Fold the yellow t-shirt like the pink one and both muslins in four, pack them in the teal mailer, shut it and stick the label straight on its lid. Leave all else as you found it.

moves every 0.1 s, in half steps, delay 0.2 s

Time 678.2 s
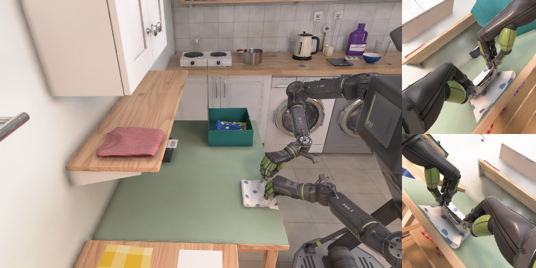C530 R567681473450582474427443462000t515540624i521551626m504548626r488547622l473549609e616621564 L563681452452582530570557456000t516464625i522451625m505455624r487453622l472451609e621641353

R510512497505500488500e485486492 L509510502493500489500
R505510497507500486500 L504510501492500488500
R503512497508500485500 L502512499490500486500
R503512497508500485500 L502512501490500486500
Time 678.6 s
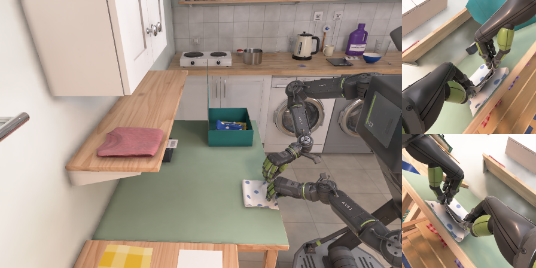C530 R570684473456587477423450460000t515540624i521551626m504548626r488547622l473549609e615620563 L565683452457586527573550454000t516464625i522451625m505455624r487453622l472451609e620640353

R504512499507500486500 L504512501492500486500
R502506499504500491500 L504506499495500491500
hold
hold
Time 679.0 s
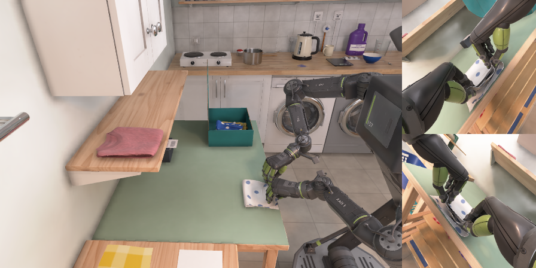C530 R571687473465592482418461457000t515540624i521551626m504548626r488547622l473549609e612617561 L566687452467592521578539451000t516464625i522451625m505455624r487453622l472451609e616637355

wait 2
R502500501 L500500500
R502502501 L502502499
R502502499 L502502499
R502502499 L502502499
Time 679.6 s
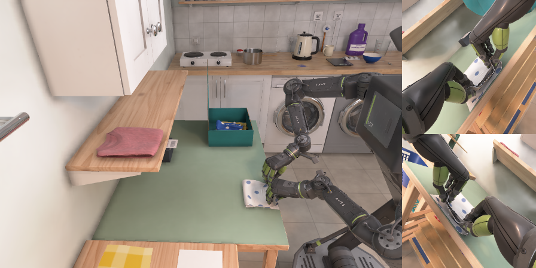C530 R571688473467593483418462457000t515541624i521551626m504548626r488547622l473549609e611617560 L566687452468593520578538451000t516464625i522451625m505455624r487453622l472451609e616637355

R500502500 L502502499
R500502500
R502502499
L502502499
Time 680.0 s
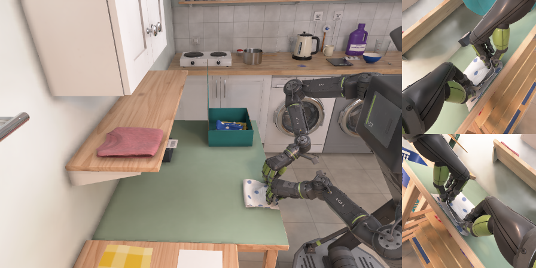C530 R571689473467593483418462457000t515541624i521551626m504548626r488547622l473549609e612617560 L566688452468592521578538451000t516464625i522451625m505455624r487453622l472451609e616638355

R502502501
hold
R502502499
R500502500
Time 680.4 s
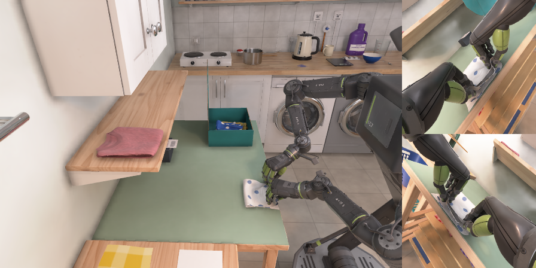C530 R571689473467593482418462457000t515541624i521551626m504548626r488547622l473549609e612618560 L566688452468592521578538451000t516464625i522451625m505455624r487453622l472451609e616638356

hold
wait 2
R504500501 L504502499
R508500500 L508502498
R514500498 L514500498
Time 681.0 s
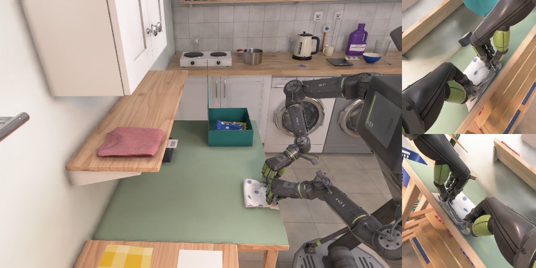C530 R571690473467593482418462457000t515541624i521551626m504548626r488547622l473549609e612618560 L566688452468592521578538451000t516464625i522451625m505455624r487453622l472451609e616638356

R516500500 L516500500
R516500500 L518502499
R516502500 L518502499
R518502499 L516500498
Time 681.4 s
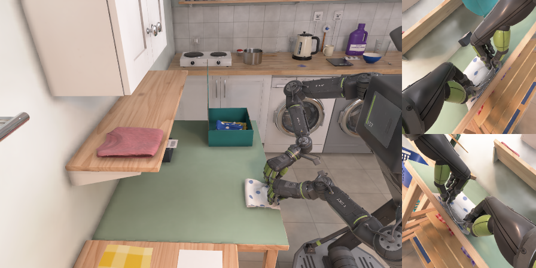C530 R573690473467593482418462457000t515541624i521551626m504548626r488547622l473549609e612619561 L568688452468592520578538451000t516464625i522451625m505455624r487453622l472451609e617638355

R518500499 L516500498
R515500500 L515502500
L510502499
hold
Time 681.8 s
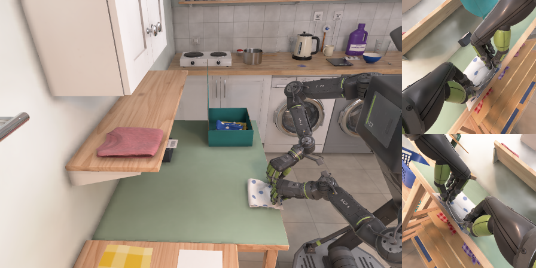C530 R576690473466593482418462457000t515541624i521551626m504548626r488547622l473549609e613620561 L571688452468592521578538451000t516464625i522451625m505455624r487453622l472451609e618639354

Lm500509495
hold
R504502499 L504500499
R506500500 L506500498
R508500500 L508502498
R508502500 L508502498
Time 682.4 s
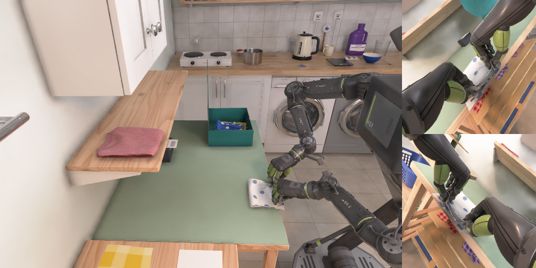C530 R577690473466593483418462457000t515541624i521551626m504548626r488547622l473549609e613620561 L572688452468592521578538451000t516464625i522451625m505455624r487453622l472451609e618639354

R508502500 L508502498
hold
hold
R502500499
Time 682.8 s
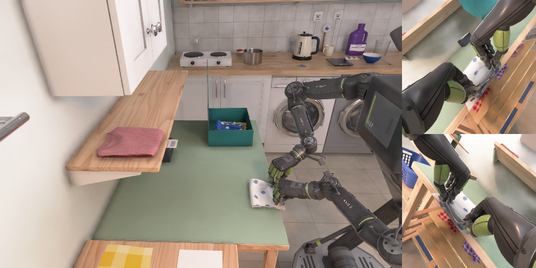C530 R578690473466593482418462457000t515541624i521551626m504548626r488547622l473549609e614621561 L573688452468592521578538451000t516464625i522451625m505455624r487453622l472451609e619640354

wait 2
R502500501499500502500 L504500499501500504500
R504496501496502509500 L506500498504500507500
R505496503495502512500 L508500498505498509500
R503494503495502512500 L510500497507498511500
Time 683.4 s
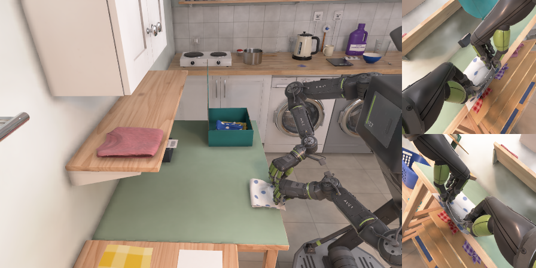C530 R578690473465592482419461457000t515541624i521551626m504548626r488547622l473549609e614621562 L573688452466592521577540451000t516464625i522451625m505455624r487453622l472451609e619640354

R501496502496502507500 L508500498
hold
L501500498501500502500
hold
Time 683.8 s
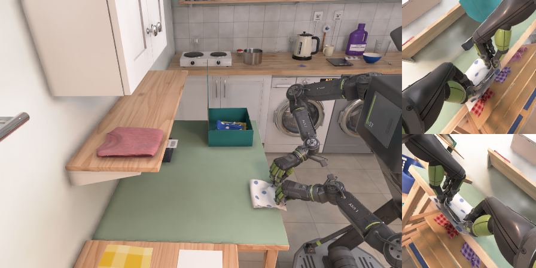C530 R578689473459589479421454460000t515540624i521551626m504548626r488547622l473549609e617624563 L574688451461589524576546453000t516464625i522451625m505455624r487453622l472451609e623643353

R502498501
Lt504459478
Rt504527486i498485493m501496496r499507502l497506502 Lt502470486i498513494m500500498r499493501l498493502
Rt501497499i500509501m500518501r498524503l496520503 Lt500500498i500488501m499478503r499479502l497479503
Rt500469501i500529500m500534500r499535501l500530501 Lt498525500i500464502m499462502r497464500l500468501
Rt501462501i501534499m500531500r500532499l502529498 Lt499535500i498465499r500468499l501472498
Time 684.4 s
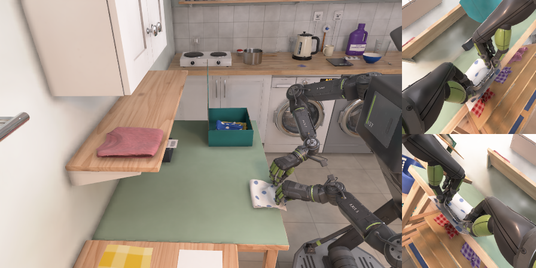C530 R578689473459589479421454460000t515541624i521552626m504549626r487549622l472550610e617624563 L574688451460588524575547453000t517464625i522451625m505454624r487452622l472450610e624643353

Rt500471500m500517499r502517497l504516498 L502496501500500500500t499529500i498477498m500484499r502482498l501483498
Rt500489499m500510499r501507498l502511497 Lt500512499i498491498m500491499r502492499l502490497
Li499497500
Rl500504499
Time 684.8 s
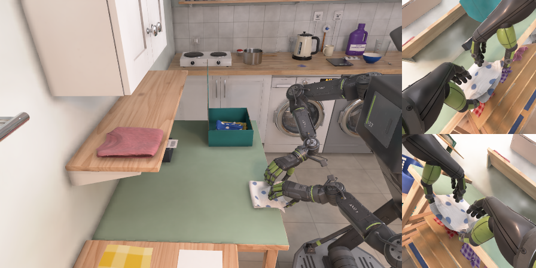C530 R578689473459589479421454460061t515508625i521585626m504582626r487586623l472584610e617624563 L574688451460589524575546454059t515491625i522416626m504418626r486415622l471416610e624643353

Rm500501500 Ll501500500
hold
hold
R502498499501500502500
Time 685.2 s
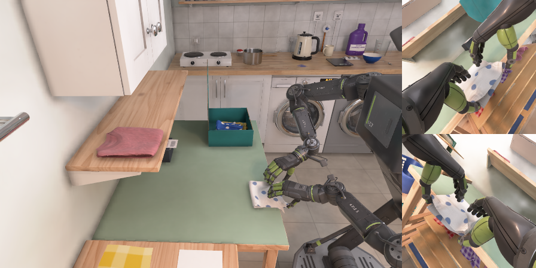C530 R578689473459589479421454460068t515506624i521588625m504588625r487588622l473590609e617624563 L574688451460589524575546454067t515494624i521412626m504413626r487412622l473411609e623643353

R504496499499500504500 L502496501503498503500l499499500
R506494500496502509500 L506494500505496509500
R509492502495504512500 L508492500507496511500
R511492501495504512500 L508492500507498511500
R508492500495502512500 L506492498507496511500
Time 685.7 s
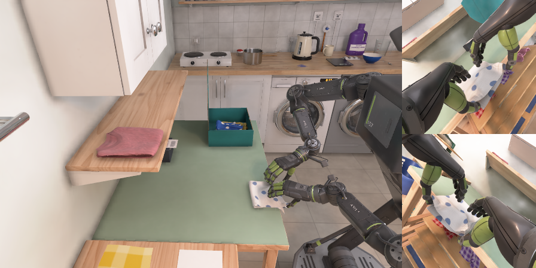C530 R578688473456587478422451461068t515506624i521588625m504588625r487588622l473590609e618626563 L574688451457587525575549455067t515494624i521412626m504413626r487412622l472410609e625644353

R508492500495502512500 L504492499507496511500
R506494500495502512500 L506494500505498509500
R508496500496502509500e500508494 L508496500504498507500
R508496500498502507500e499504496 L508496500504498507500
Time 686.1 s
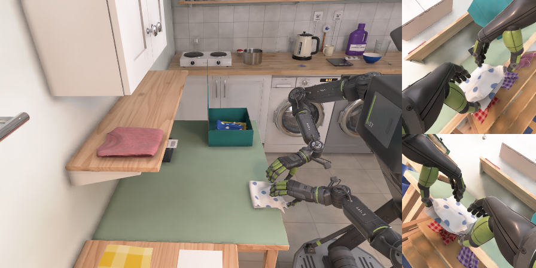C530 R580687473448582476426443465068t515506624i521588625m504588625r487588622l473590609e620629563 L575686451450582528572557460067t515494624i521412626m504413626r487412622l472410609e629647353

R508496498497502505500 L506498500502498508500
R508498498497502505500 L506498500502498506500
R508498500498502507500 L506496500503498505500
R508496500498502507500 L508496500503498505500
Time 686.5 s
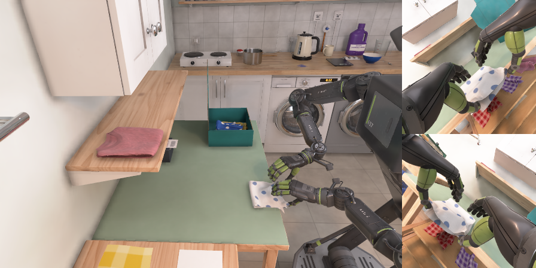C530 R581686473443578475429438468068t515506624i521588625m504588625r487588622l473590609e621631563 L576685451445578529569562462067t515494624i521412626m504413626r487412622l472410609e631648353

R508496500497502505500 L508498500503498505500
R508498498497502505500 L506498500503498505500
R508498498498502507500 L506498500503498505500
R506504498 L506502500502498506500
